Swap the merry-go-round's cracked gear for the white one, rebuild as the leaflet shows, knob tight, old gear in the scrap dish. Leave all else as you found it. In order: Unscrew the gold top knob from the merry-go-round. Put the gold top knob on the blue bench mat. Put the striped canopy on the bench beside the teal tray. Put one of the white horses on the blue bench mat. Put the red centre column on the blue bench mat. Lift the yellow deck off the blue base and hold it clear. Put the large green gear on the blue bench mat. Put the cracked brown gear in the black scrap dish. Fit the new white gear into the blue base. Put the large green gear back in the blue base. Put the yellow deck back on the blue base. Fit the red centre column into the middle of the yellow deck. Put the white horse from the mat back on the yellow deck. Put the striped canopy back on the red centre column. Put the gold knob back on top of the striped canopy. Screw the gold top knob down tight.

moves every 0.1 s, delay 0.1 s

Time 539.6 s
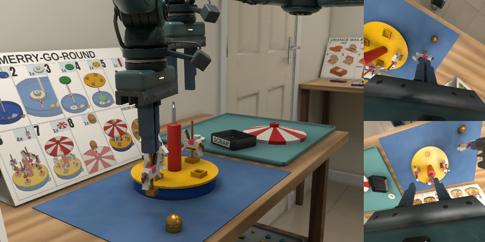C513 R499527434501600500440501420047e566479465 L487545395501600500462500408003e482469322

R494500494 L495523498e499508504
L498517499
L500509501
hold
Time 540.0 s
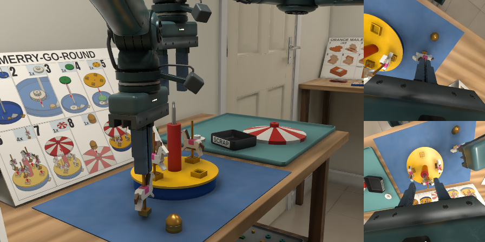C513 R496527431501600500440501420047e563478462 L485554394500600500463500407003e482472323

L500501500
hold
hold
hold
R500509499 L500500500500500500521
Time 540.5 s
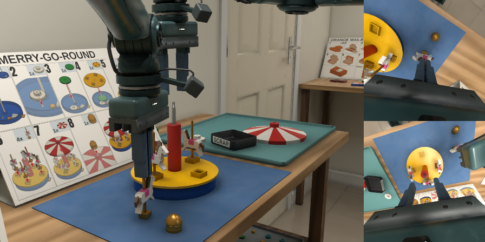C513 R496527431500600500441501420047e563478462 L485555394500600500463500407003e482472323

R499519499499499501500
R499529500
R500533500 L500498500
R500531500 L500490500
